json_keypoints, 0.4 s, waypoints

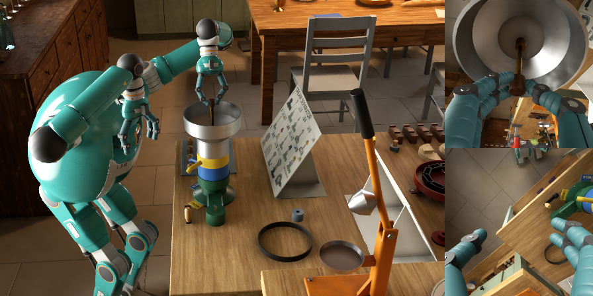R 357 -203 1113, 0 1 -100, 17 99 1, 86, tips 0 -53 145, 12 51 147, -12 51 147. L 429 114 1122, 23 -35 -91, 80 60 -3, 13, tips 0 16 145, 12 -14 146, -12 -15 146. Base. Camera 1177 -1265 1871, -39 76 -51, 89 45 -2
{"right": {"points": [356.6, -205.0, 1233.4, 348.0, -255.8, 1112.7, 366.2, -151.2, 1114.1], "thumb": [0.0, -52.5, 145.4], "index": [11.5, 50.9, 146.9], "middle": [-11.5, 50.7, 146.6]}, "left": {"points": [401.3, 155.7, 1230.8, 442.1, 123.7, 1121.3, 415.6, 104.0, 1122.2], "thumb": [0.0, 15.6, 145.0], "index": [11.5, -14.5, 146.3], "middle": [-11.5, -14.9, 146.3]}, "base": [0.0, 0.0, 0.000]}

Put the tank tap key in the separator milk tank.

{"right": {"points": [356.6, -205.0, 1233.4, 348.0, -256.0, 1112.7, 366.3, -150.9, 1114.1], "thumb": [0.0, -52.2, 145.5], "index": [11.5, 51.8, 146.8], "middle": [-11.5, 51.1, 146.6]}, "left": {"points": [401.7, 155.8, 1221.0, 437.2, 119.9, 1111.6, 421.1, 107.9, 1112.2], "thumb": [0.0, 3.9, 140.5], "index": [11.5, -6.4, 143.1], "middle": [-11.5, -5.2, 142.5]}}
